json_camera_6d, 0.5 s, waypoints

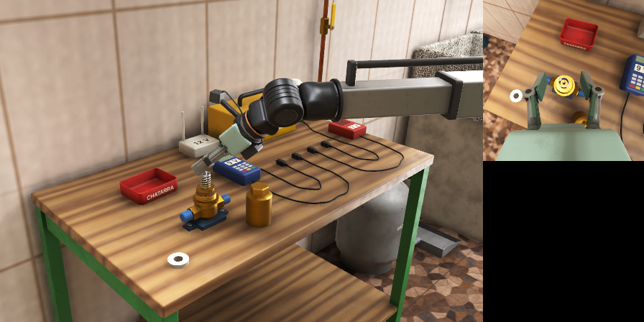R -75 2 1080, -67 49 55, 41 -38 83, 60. Camera 602, 2 -91 -42
{"arm": {"position": [-0.075, 0.002, 1.080], "rotation": [-0.617, -0.785, -0.056, 0.405, -0.378, 0.832], "gripper": 0.060}}

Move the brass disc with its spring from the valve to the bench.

{"arm": {"position": [-0.076, 0.042, 1.099], "rotation": [-0.618, -0.784, -0.056, 0.405, -0.378, 0.832], "gripper": 0.060}}
